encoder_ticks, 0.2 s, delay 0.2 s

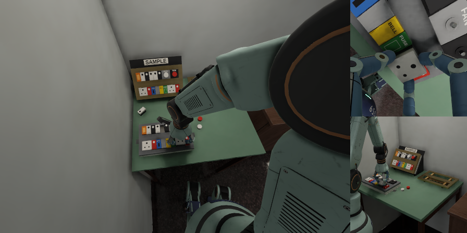R joints -37 17 127 -10 30 90, 269 229 65, -3 0 -100, 71 -71 -2, 42, tips 0 -30 146, 20 12 145, -28 17 146. Torso joints 215. Base. Camera 42 219 666, 49 7 -87, 13 -99 0
1626,2238,3492,1936,2392,3076,42,0,-30,146,20,12,145,-28,17,146,215,0,0,2048

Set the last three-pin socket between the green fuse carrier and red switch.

1626,2247,3494,1932,2381,3080,27,0,-16,140,5,4,139,-9,3,138,215,0,0,2048
